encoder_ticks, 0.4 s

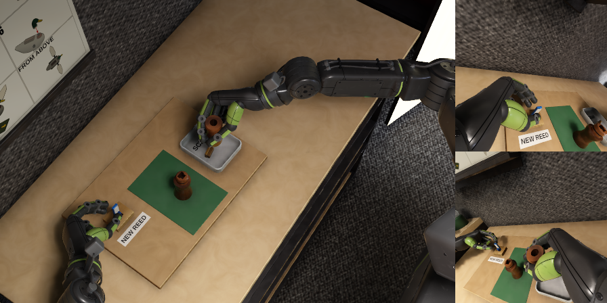R joints 49 56 -50 102 77 -38 58, 556 -163 886, 7 79 -61, 100 -9 -1, 0, tips 15 38 123, 24 52 124, 6 52 124, -10 45 57, -22 42 51. L joints 58 28 -60 61 -72 35 -165, 650 52 824, -8 -86 -50, -100 9 0, 19, tips 15 -30 125, 23 -64 125, 6 -64 125, -10 -40 66, -22 -39 60. Torso joints 317. Base. Camera 201 418 2006, 23 -44 -86, -86 -51 3
2605,2689,1480,3211,2919,1618,2705,0,15,38,123,24,52,124,6,52,124,-10,45,57,-22,42,51,2712,2363,1368,2741,1234,2441,171,19,15,-30,125,23,-64,125,6,-64,125,-10,-40,66,-22,-39,60,317,0,0,2048

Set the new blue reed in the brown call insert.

2605,2689,1480,3211,2919,1617,2705,0,13,47,120,23,50,123,5,50,123,-10,44,57,-21,41,51,2708,2343,1361,2728,1226,2427,171,4,15,-39,125,23,-56,125,6,-56,125,-10,-40,65,-21,-39,60,317,0,0,2048
